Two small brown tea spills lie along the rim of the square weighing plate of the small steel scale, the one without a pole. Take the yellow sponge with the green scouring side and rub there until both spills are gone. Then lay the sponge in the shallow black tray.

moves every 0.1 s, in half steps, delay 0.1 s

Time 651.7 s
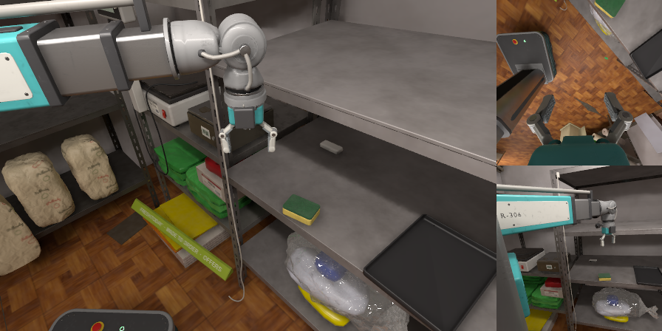C537 R494577367500600500600500493070e469529363

hold
R501500503500506500500
R503500505500516500500
R504500508500528500500
R505500510500538500500
R506500514500548500500
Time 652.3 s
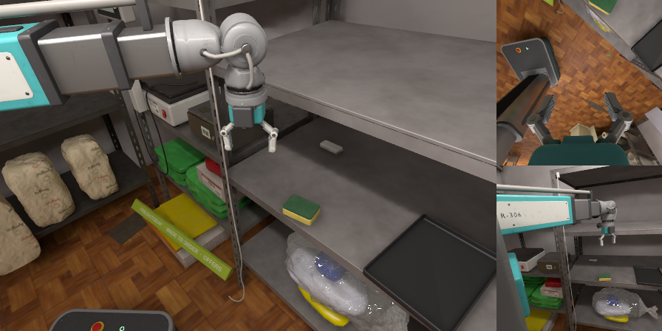C537 R495577368500600500597500477069e470529364

R507500517500558500500
R509500518500562500500
R509500518500562500500
R509500518500562500500
R509500518500564500500
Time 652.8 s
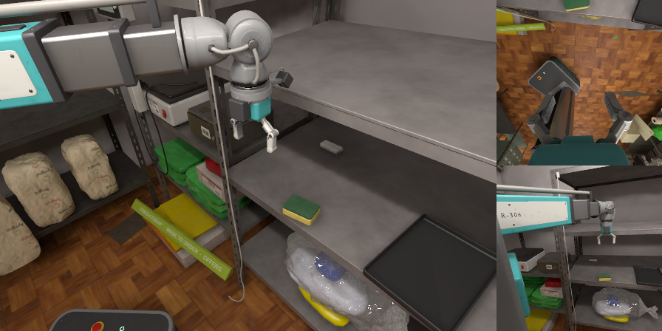C537 R497577373500600499571499430069e472529368

R509500518500564500500
R509500518502564501500
R509500518502562501500
R509500518500562500500
R507500517500564500500
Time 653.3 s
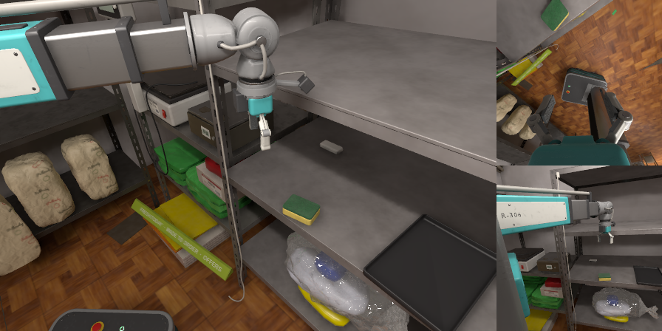C537 R499577378500600500519500402069e475529372

R507500517500564500500
R509500518500562500500
R509500518500562500500
R508500515500558500500
R506500513500548500500
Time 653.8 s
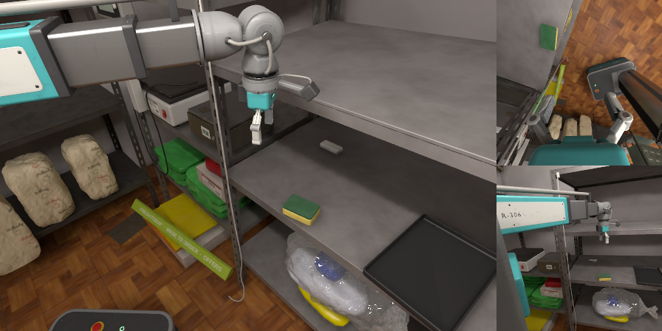C537 R502577383500600500460500408069e477529376

R505500510500534500500
R504500508502522501500
R501500503502512501500
R500500500
hold
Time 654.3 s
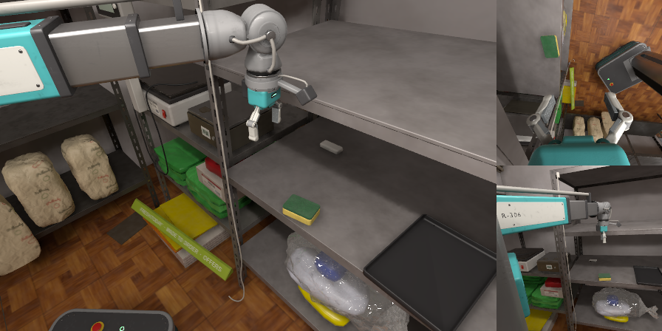C537 R503577385500600501439500421069e479529378

hold
hold
R500504500
R500512500e501512503
R500522500e501522503
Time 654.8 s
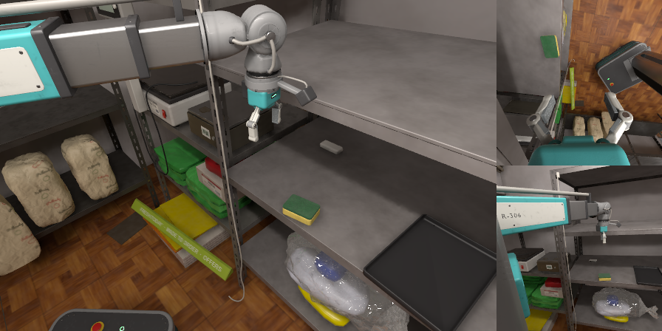C537 R503578385500600501440500420069e478529378

R500530500e501530503
R500536500e501536503
R500544500e501540503
R500552500e501544503
R500556500e501544503
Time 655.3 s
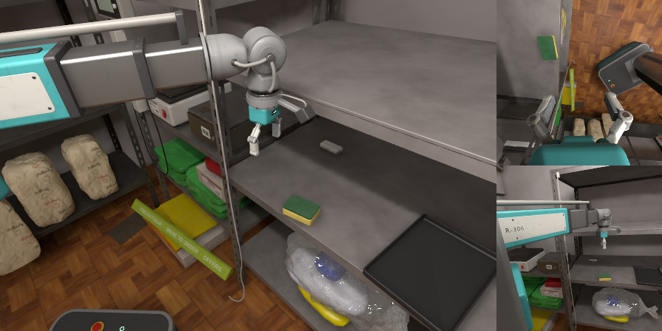C537 R503588385500600500440500420069e478537378

R500556500e501544503
R500556500e501542503
R500558500e501544503
R500558500e501544503
R500556500e501544503
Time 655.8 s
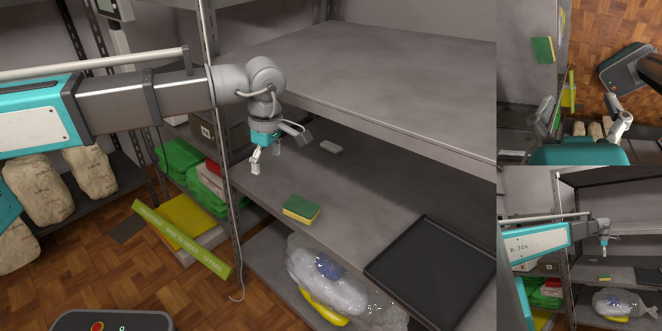C537 R503601385500600500440500420069e478553378

R500556500e501544503
R500556500e501542503
R500556500e502544501
R500556500e502544501
R500556500e501542503
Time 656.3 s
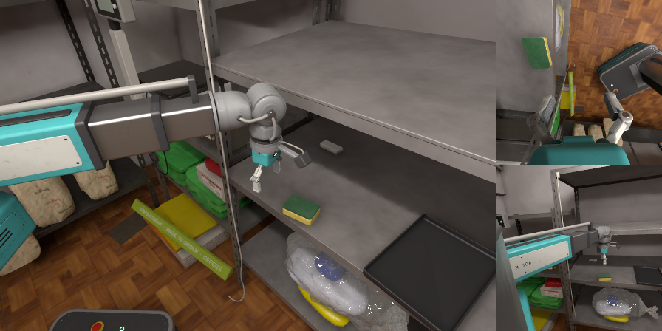C537 R503614385500600500440500420069e478565378

R500556500e501544503
R500556500e501544503
R500556500e501544503
R500558500e502544501
R500556500e502544501
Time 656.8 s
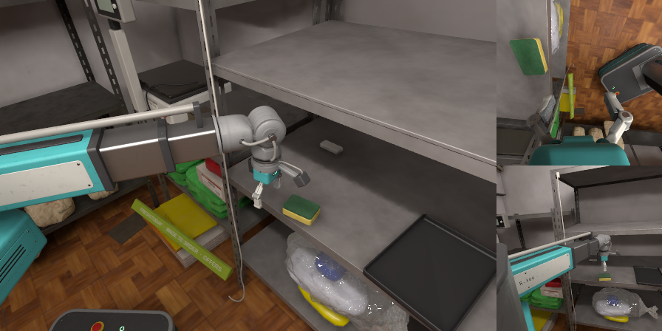C537 R503625385500600500440500420069e478575378

R500556500e502544501
R500556500e501544503
R500556500e501544503
R500556500e501544503
R500556500e502544501
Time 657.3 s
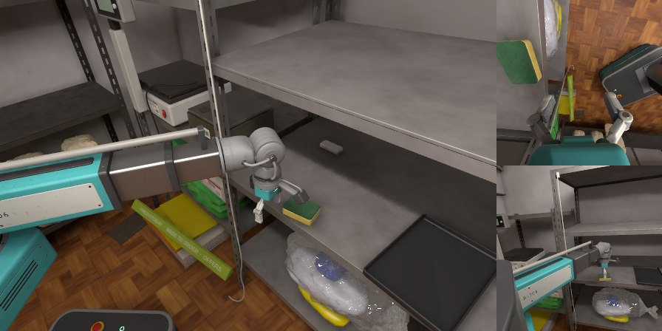C537 R503638385500600500440500420069e478587378

R500556500e502544501
R500552500e502544501
R500546500e502544501
R500536500e502536501
R500522500e501522503
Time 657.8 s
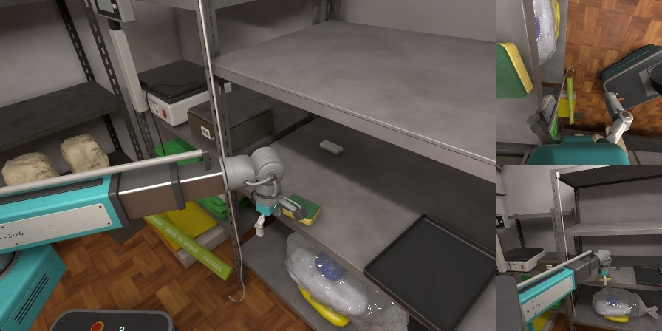C537 R503650385500600501440500420069e478600378

R500510500e501510503
R500502500
hold
hold
hold
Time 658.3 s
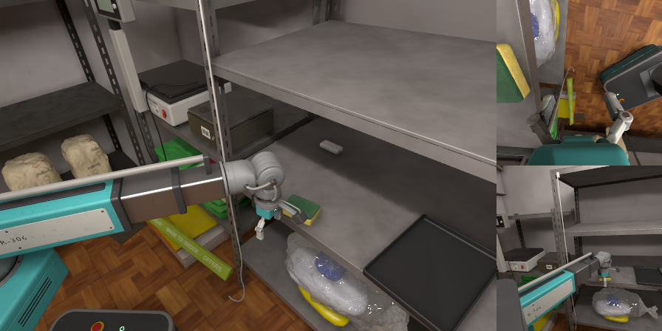C537 R503652385500600501440500420069e478603378

R518498516
R539498536500502500500
R557500552
R565500559500502500500
R572500563500502500500
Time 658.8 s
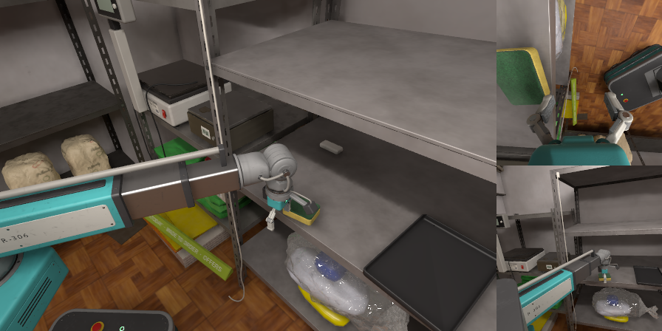C537 R512652393500600500439500421069e486603384

R570500564500502500500
R557500552500502500500
R541500536
R523500520
R510500509
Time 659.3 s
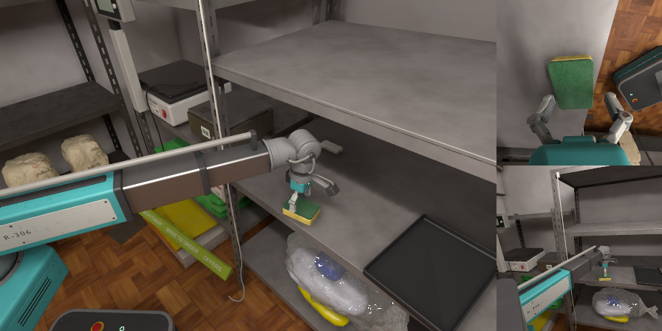C537 R527652407499600500438500422069e504603398

hold
hold
hold
R499500504
R498500508
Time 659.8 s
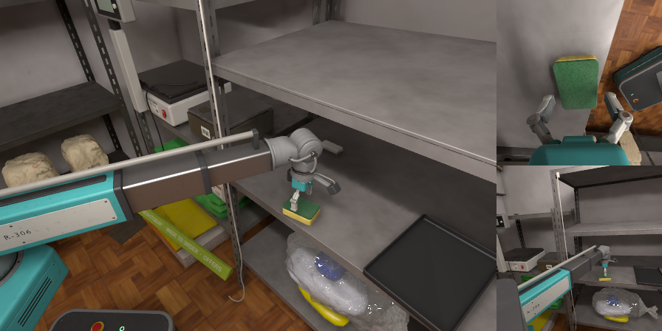C537 R527652408499600500438500422069e504603398

R498500508500498500500
hold
R499500502
hold
hold
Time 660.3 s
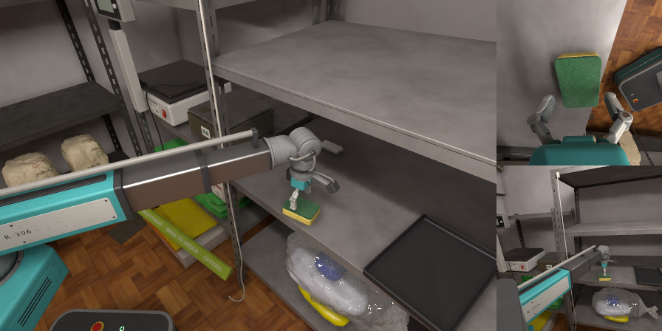C537 R527652409499600500438500421069e504603399

hold
R500506500
R500518500e500518500
R500532500e500532500
R500540500e500540500
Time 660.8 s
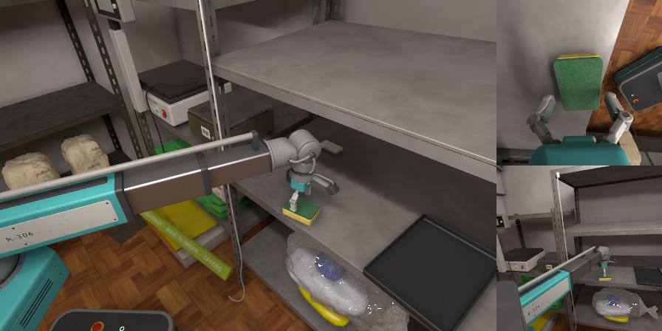C537 R527654409499600500438500421069e504605399

R500536500e500536500
R500520500e500520500
hold
hold
hold
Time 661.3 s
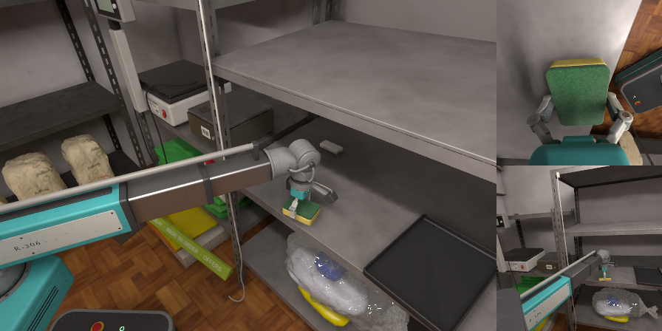C537 R527661409499600500438500421069e504612399

hold
R500500500500500500469
hold
hold
hold
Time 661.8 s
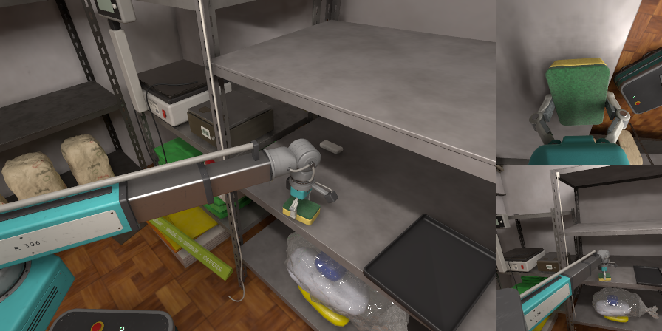C537 R527660409499600500438500421063e504612399

hold
hold
hold
hold
hold
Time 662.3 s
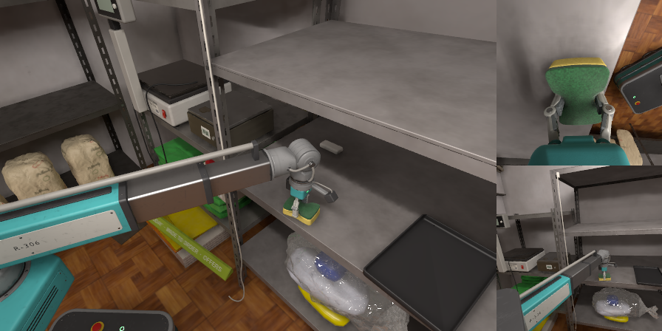C537 R527660409499600500438500421042e504612399

hold
R500500500500500500496
hold
hold
hold
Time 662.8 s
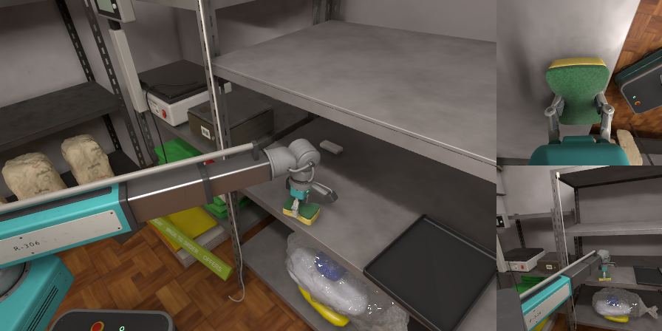C537 R527660409500600500438500421041e504612399

hold
hold
R502488501e500488500
R502472501e500472500
R500458500e500460500
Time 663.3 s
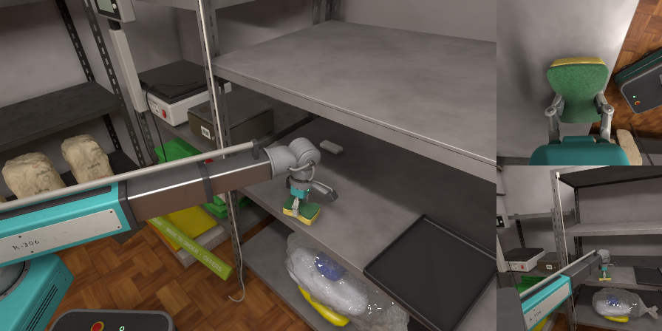C537 R527659409499600500438500421040e504611399

R498454499e498456499
R500462500e500462500
R500478500e500478500
hold
hold
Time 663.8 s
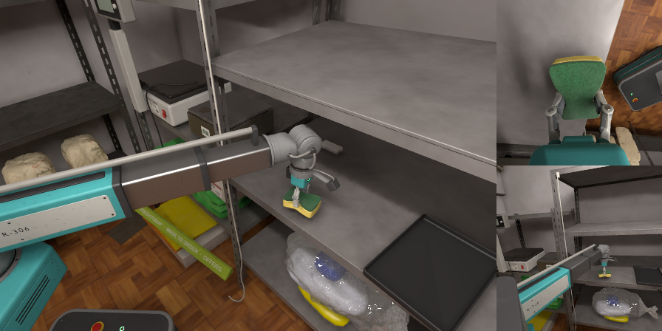C537 R527650409499600500438500421040e504601399

R497500501
R477500507500502500500
R451500514
R424498520500502500500
R407500523500504500500
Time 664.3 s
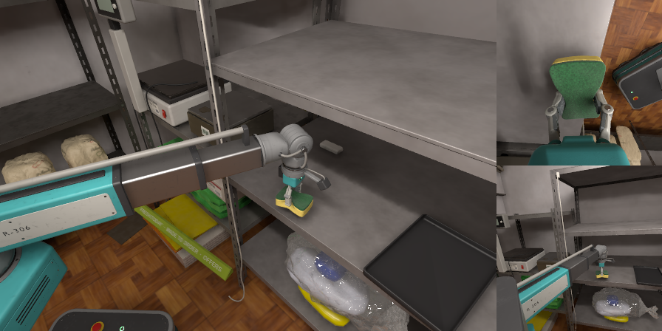C537 R520650411500600500438500422040e499601401

R400498525500504500500
R399500527500504500500
R399500527500504500500
R399500527500504500500
R399498527499504502500
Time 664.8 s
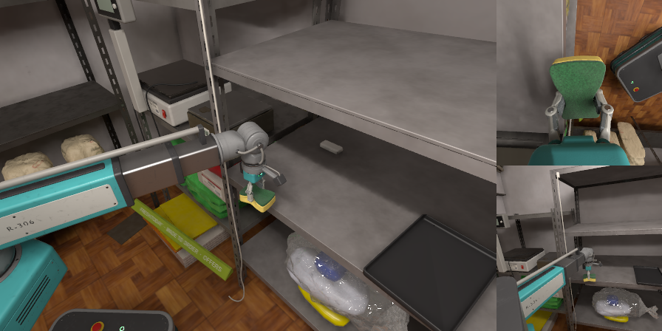C537 R492650418500600500435500424040e473601405

R399498527501504503500
R400500529502504501500
R401500533500504500500
R404500543500504500500
R411500549
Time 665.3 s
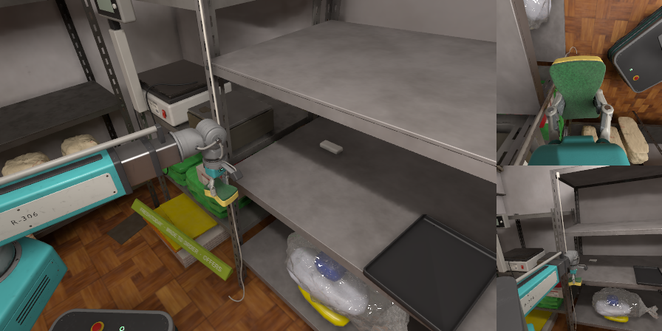C537 R465650426500600500432500427040e446601411

R418500560501504503500
R423500570
R435500578500504500500
R442500584500504500500
R452500592501504503500
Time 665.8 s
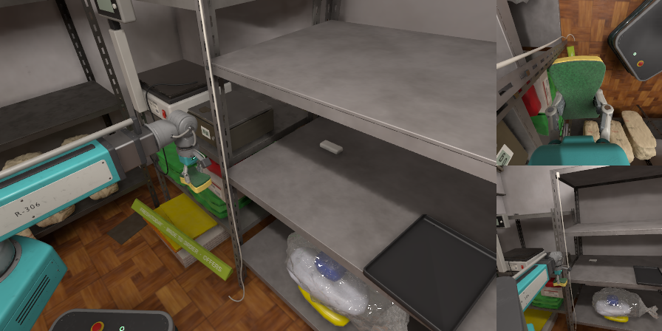C537 R444650444500600500429500429040e427601424

R458500598501504503500
R462500599500504500500
R465500598500504500500
R465500598502504501500
R465500598502504501500
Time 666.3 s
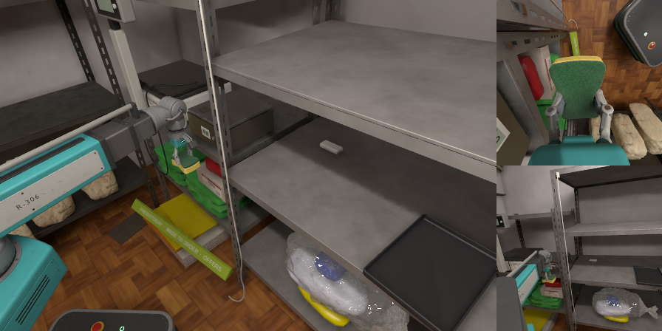C537 R432650470500600499427500432040e419601447

R465498598502504501500
R466500594501504503500
R474500574
R483500547500502500500
R493498521
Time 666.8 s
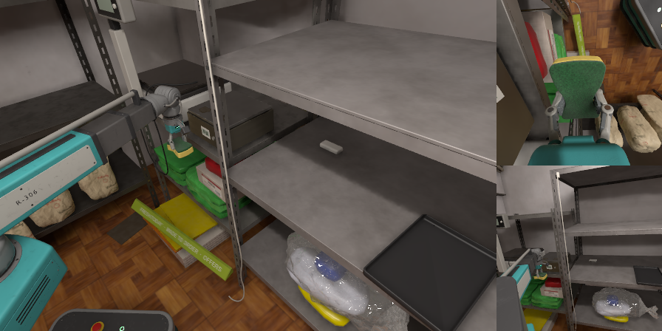C537 R423650493499600500424499435040e413601470

R498498508
R500498500
hold
hold
R500492500e500492500
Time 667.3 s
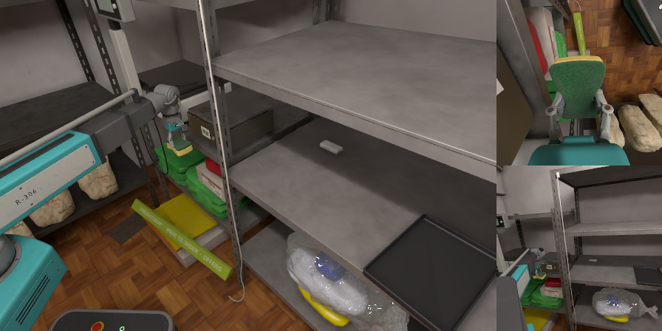C537 R422650495500600500424500435040e412601472

R500478500e500480500
R500464500e500464500
R500452500e500458500
R500442500e500456500
R500442500e500456500
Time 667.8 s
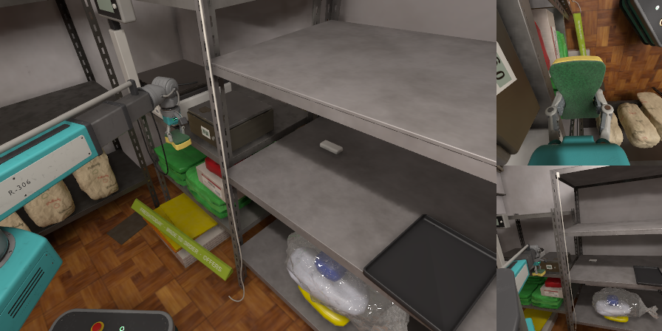C537 R422642495500600500424500435040e412594472

R500442500e501456498
R500442500e501456498
R500442500e501456498
R500444500e501456498
R500444500e501456498
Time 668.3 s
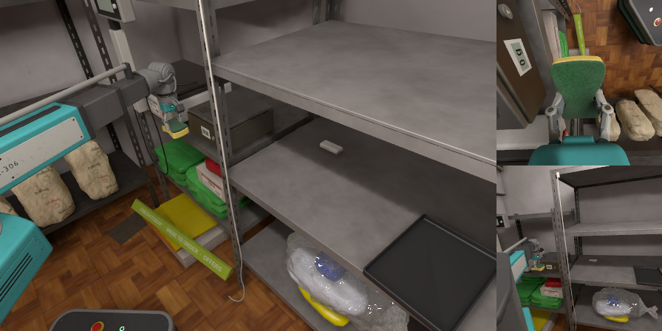C537 R422629495500600500424500435040e412582472

R500448500e501456498
R500458500e501458498
R500474500e501474498
hold
hold
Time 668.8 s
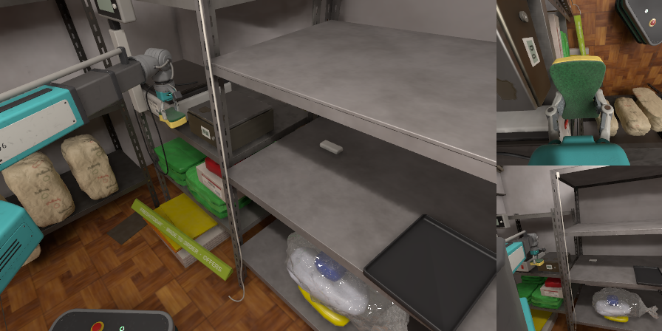C537 R422620495500600500424500435040e412571472

hold
hold
R515500513
R531498529499500497500
R549500545495500496500
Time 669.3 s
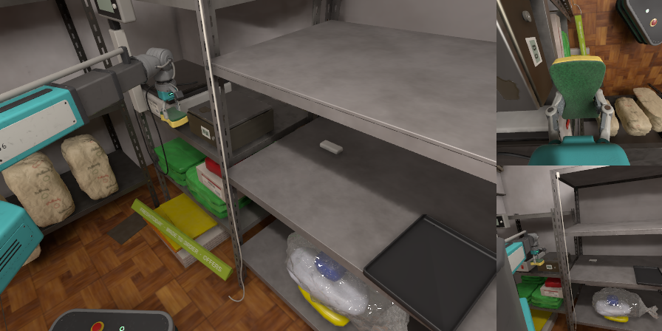C537 R425620497500600500424500435040e413571473

R556500554495500496500
R563500560495500496500
R563498560496500494500
R563498560494500494500
R560498555
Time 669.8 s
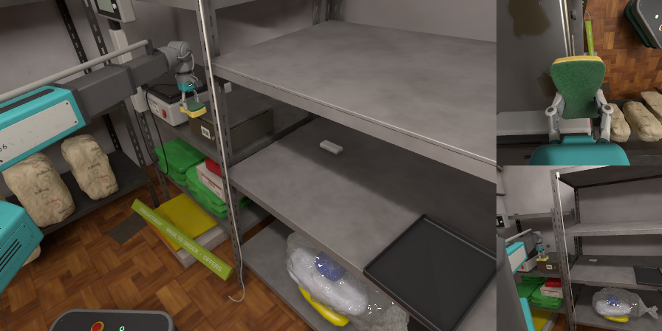C537 R442620514505600494424500435040e429571494

R547500544497500497500
R529500528497500497500
R512498514
R505500504
hold
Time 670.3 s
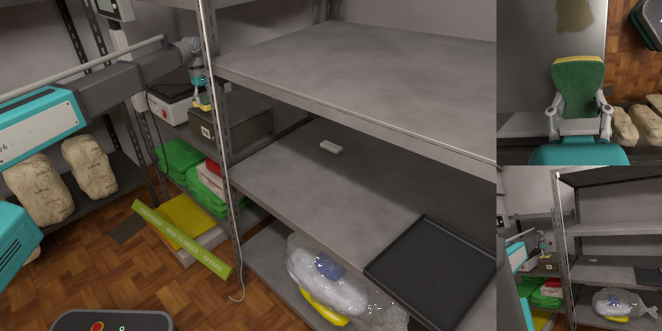C537 R449620521506599492424499435040e435571503

hold
hold
R500508500e498508499
R500522500e498522499
R500530500e498530499
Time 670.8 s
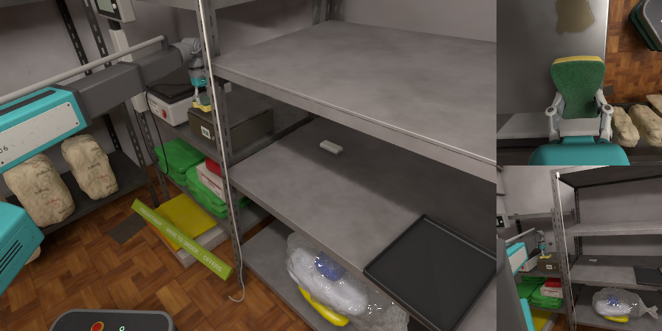C537 R449621521506599492424500435040e435572502

R500524500e498524499
hold
hold
hold
hold
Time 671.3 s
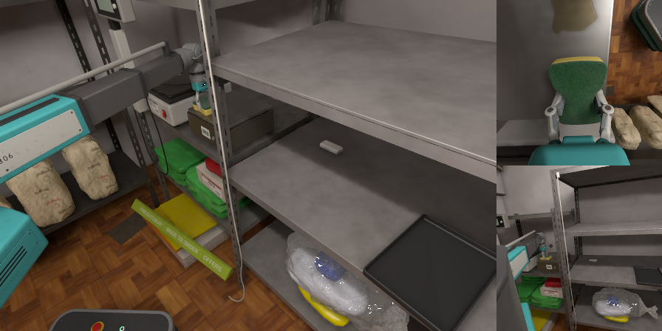C537 R449625521506599492424500435040e435576502

R504500489
R510500476
R526500458
R541500444
R551500441
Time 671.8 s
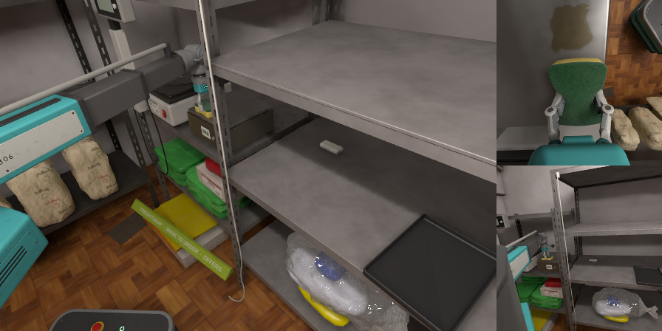C537 R453625515506600492424500435040e437576498

R552500443
R545500458
R533500475
R515500500
R497500522
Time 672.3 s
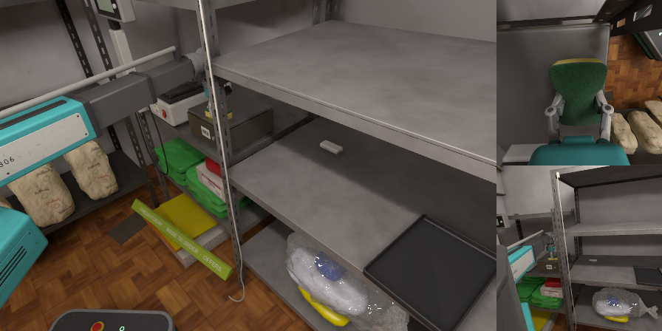C537 R464625504506600492424500435040e447576487

R478500543
R461500557
R451500562
R448500557
R457500541
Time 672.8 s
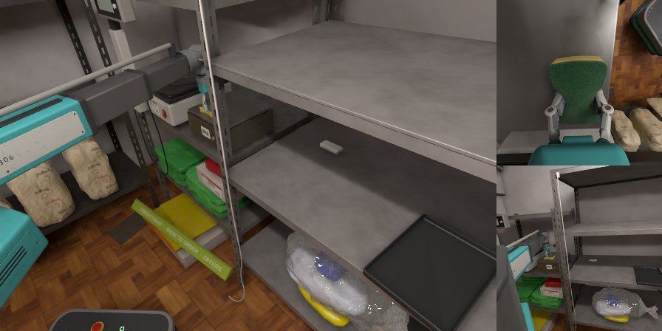C537 R455625517506599492424500435040e441576497

R467500523
R487500500
R505500478
R524500457
R539500443
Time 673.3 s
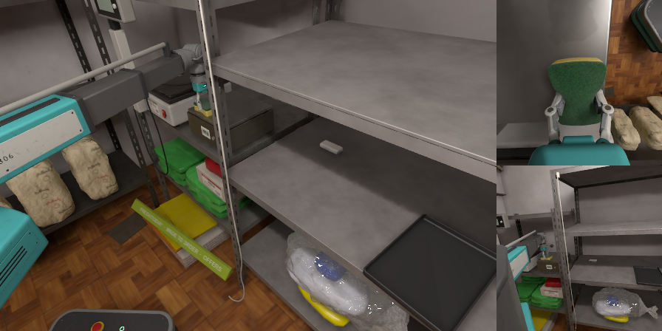C537 R451625518506599492424500435040e436576500

R551500439
R552500443
R544500460
R533500475
R515500499
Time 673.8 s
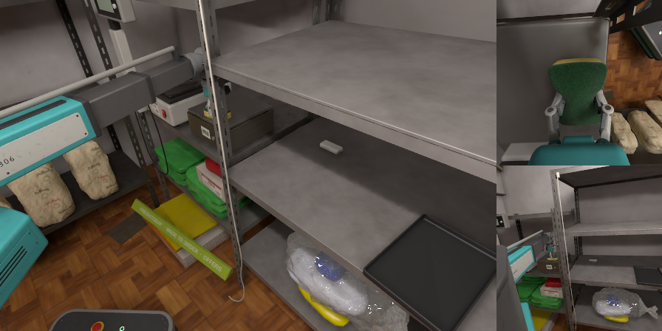C537 R463625505506600492424500435040e446576488

R499500516
R483500534
R470500549
R456500557
R452500558
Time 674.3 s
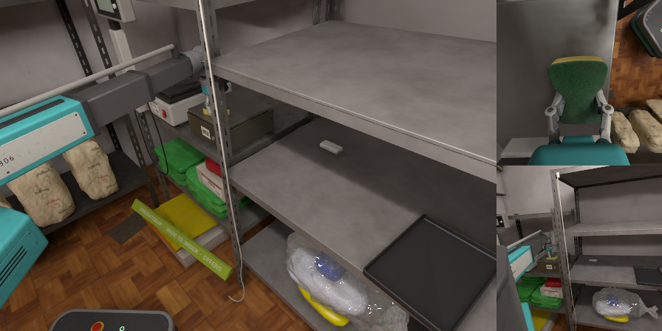C537 R459625512506599492424500435040e444576493

R451500556
R455500549
R464500533
R473500519
R484500510
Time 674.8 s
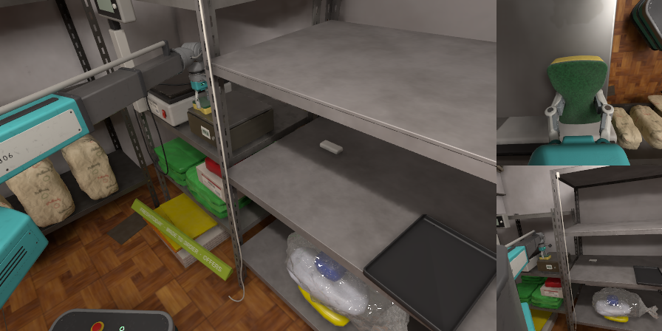C537 R448625524507599492424500435040e434576505

hold
hold
hold
R499496502
R499484502e500484500
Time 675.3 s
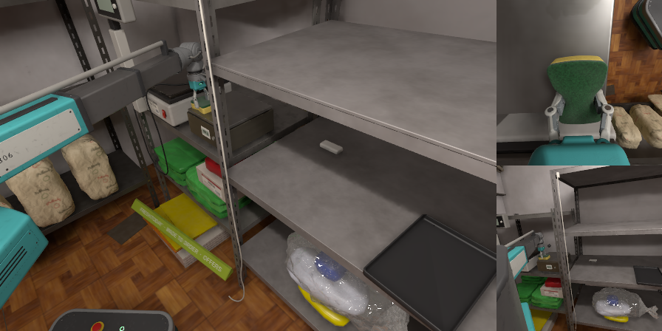C537 R447625524506599492424500435040e433576506

R500472500e500472500
R501470498e501470498
R501480498e501482498
hold
hold
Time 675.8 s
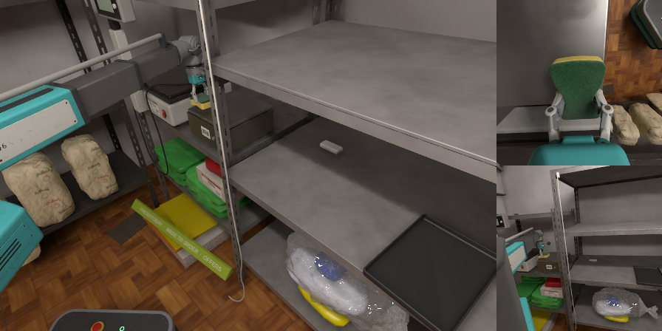C537 R447619525506599492424500435040e433571506

R489500482502500501500
R474500462504500501500
R462500442503500503500
R455500431505500504500
R451500423504500506500
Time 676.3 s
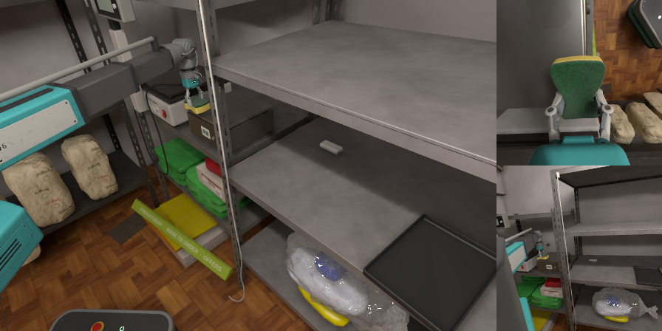C537 R441620515505600494424500435040e428571497

R449500423504500506500
R450500425505500504500
R454500428505500504500
R464500442503500503500
R477500465503500503500
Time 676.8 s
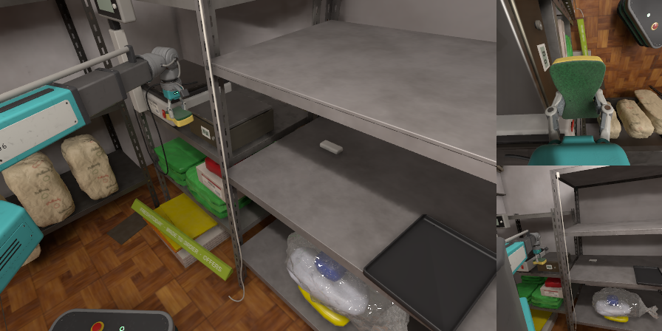C537 R427620495501600499424500435040e417571474

R488500484
hold
R500500500
hold
hold
